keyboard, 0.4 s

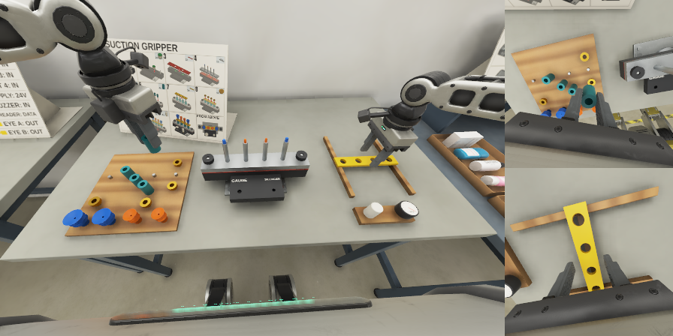R 365 388 352, 0 100 0, -5 0 100, 54. L -234 262 286, -1 100 0, 93 1 -38, 24. Base. Head -3 52. Camera 425, 0 79 61, 100 0 0

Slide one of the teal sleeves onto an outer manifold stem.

L> d92 r28 w5 x10
